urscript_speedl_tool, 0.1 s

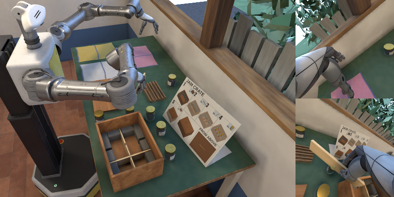R -39 806 942, 2 100 2, 99 -1 -17, 2, tips 17 39 134, 25 58 135, 6 57 135, -11 55 132. L 23 744 1514, 0 100 0, -96 0 -28, 104, tips 9 10 133, 25 -112 135, 6 -113 135, -11 -113 131. Base. Camera 1046, 2 68 73, 100 -2 0

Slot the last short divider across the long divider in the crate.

speedl(in_tool([-0.171, -0.014, 0.003, 0.01, -0.02, 0.55]), a=5) # right
rq_move(255) # right
set_thumb([0.000, 0.000, 0.000]) # right
set_index([0.000, 0.000, 0.000]) # right
set_middle([0.000, 0.000, 0.000]) # right
set_ring([0.000, 0.000, 0.000]) # right
speedl(in_tool([0.000, 0.000, 0.000, 0.00, 0.00, 0.00]), a=5) # left
rq_move(0) # left
set_thumb([0.000, 0.000, 0.000]) # left
set_index([0.000, 0.000, 0.000]) # left
set_middle([0.000, 0.000, 0.000]) # left
set_ring([0.000, 0.000, 0.000]) # left
set_base([0.000, 0.000, 0.00])
